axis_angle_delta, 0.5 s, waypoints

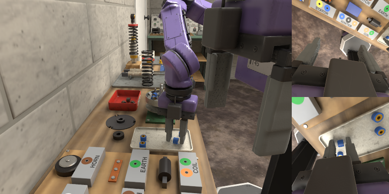R 425 53 29, 0 0 -100, 86 -51 0, 27. L 451 329 241, 0 0 -100, 0 -100 0, 94. Base. Camera 592 517 352, -16 -91 -38, -98 18 -1

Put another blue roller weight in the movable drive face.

right position: 0.1 -0.6 1.8; rotation: 0.63 0.65 0.42 0.2; gripper: 0.9
left position: 0.0 0.0 0.0; rotation: -0.60 -0.75 0.28 0.5
base: 0.0 0.0 0.0
